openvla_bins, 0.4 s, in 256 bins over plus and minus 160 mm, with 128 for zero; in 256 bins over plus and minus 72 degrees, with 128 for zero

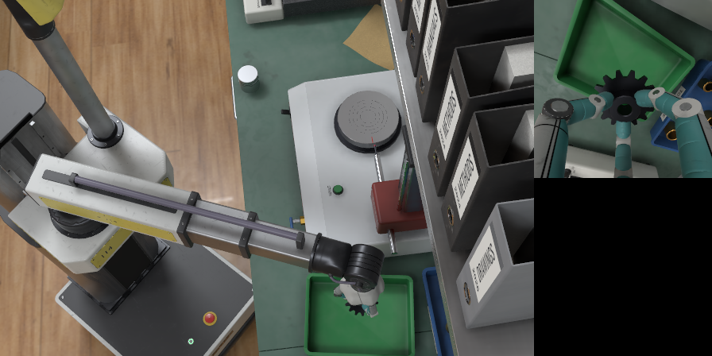R 217 276 1665, 9 41 91, 99 1 -10, 27, tips 0 -20 145, 20 11 145, -18 11 145. Camera 2646, -9 -41 -91

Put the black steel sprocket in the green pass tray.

131 141 157 128 128 128 22 128 128 128 128 128 128 128 128 128
